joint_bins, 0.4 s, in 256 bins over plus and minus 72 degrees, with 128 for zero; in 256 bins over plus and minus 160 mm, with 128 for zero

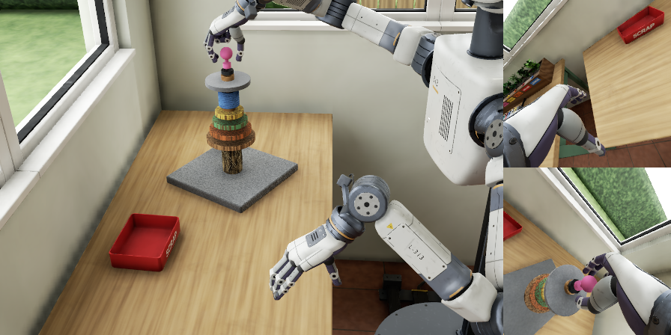R joints 105 56 -78 96 66 -96 45, 593 -348 377, -4 -16 -99, 97 -24 0, 47, tips 15 15 124, 24 78 125, 6 78 125, -10 40 66, -21 39 60. L joints 19 46 -3 126 42 -96 27, 492 320 161, 0 0 -100, -100 0 0, 96, tips 15 12 123, 21 -106 124, 4 -106 125, -13 -107 122, -28 -104 102. Torso joints 607. Base. Camera 658 1204 958, -7 -86 -51, -99 10 -3

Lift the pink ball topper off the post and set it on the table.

127 128 128 129 128 128 128 67 128 139 128 128 118 128 128 118 128 128 128 128 128 128 128 128 128 128 128 128 128 128 255 128 128 128 128 128 128 128 128 128 128 128 128 128 128 128 128 128 128 128
